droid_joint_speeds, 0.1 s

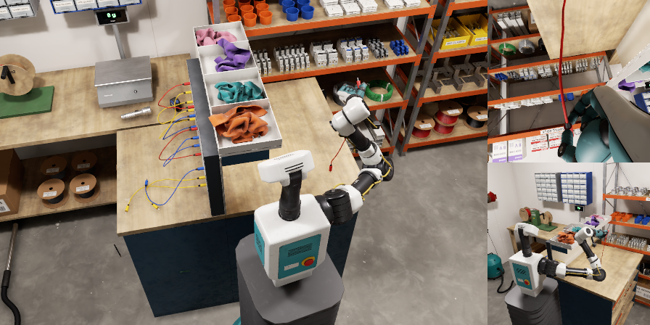R joints 53 56 135 33 -112 -100, 407 -465 584, 66 -73 18, 57 32 -76, 2, tips 18 34 106, 18 57 108, 6 45 62, -10 43 56, -22 42 51. Torso joints 408. Base. Camera -789 384 1691, 65 -20 -73, -33 -94 -3

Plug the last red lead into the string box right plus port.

[-0.20, 1.02, 0.02, 1.08, 0.72, 0.32, 1.00, 0.000, 0.000, 0.000, -0.001, 0.000, 0.010, 0.000, 0.000, 0.000, 0.000, 0.000, 0.000, 0.000, 0.000, 0.000, 0.000, 0.000, 0.000, 0.00]
